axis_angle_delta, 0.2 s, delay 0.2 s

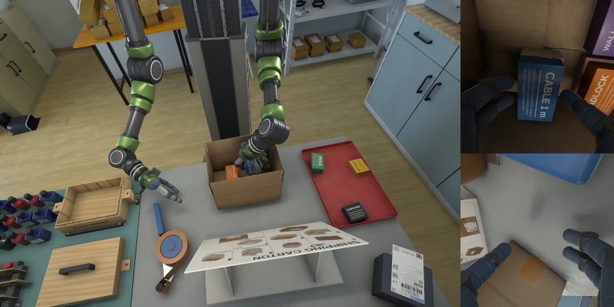R 488 -118 838, 12 63 -77, -63 -55 -55, 60, tips 0 -40 146, 12 38 147, -12 38 146. L 345 164 844, -14 -3 -99, 26 -97 0, 54, tips 0 36 145, 12 -35 146, -12 -35 146. Base. Camera 861 216 1611, -59 -15 -79, -11 99 -11

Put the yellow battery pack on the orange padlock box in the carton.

right position: 0.0 0.0 0.0; gripper: 6.1; thumb: 0.0 0.0 0.0; index: 0.0 0.1 0.0
left position: 0.1 0.0 6.2; gripper: 5.5; thumb: 0.0 0.0 0.0; index: 0.0 0.0 0.0; middle: 0.0 0.0 0.0
base: 0.0 0.0 0.0
